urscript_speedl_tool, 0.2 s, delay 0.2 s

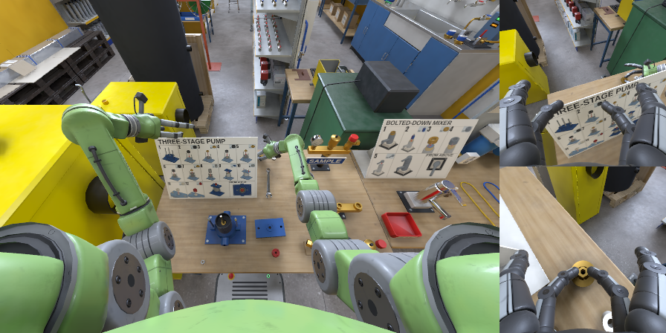R 49 714 594, -57 71 41, 58 0 81, 126, tips 18 -87 140, 18 84 142, -18 14 148, -18 -14 148. L -283 407 461, 26 64 72, 94 0 -34, 126, tips 18 85 141, 18 -84 142, -18 -39 147, -18 39 147. Base. Head 0 55. Camera 753, 0 82 57, 100 0 0

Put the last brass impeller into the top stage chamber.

speedl(in_tool([-0.034, 0.001, -0.177, 0.00, 0.00, 0.00]), a=5) # right
rq_move(0) # right
set_thumb([0.000, 0.000, 0.000]) # right
set_index([0.000, 0.000, 0.000]) # right
set_middle([0.000, -0.005, -0.004]) # right
set_ring([0.000, 0.007, -0.003]) # right
speedl(in_tool([0.000, 0.000, 0.000, 0.00, 0.00, 0.00]), a=5) # left
rq_move(0) # left
set_thumb([0.000, 0.000, 0.000]) # left
set_index([0.000, 0.000, 0.000]) # left
set_middle([0.000, 0.000, 0.000]) # left
set_ring([0.000, 0.000, 0.000]) # left
set_base([0.000, 0.000, 0.00])
set_head([0.00, 0.00])
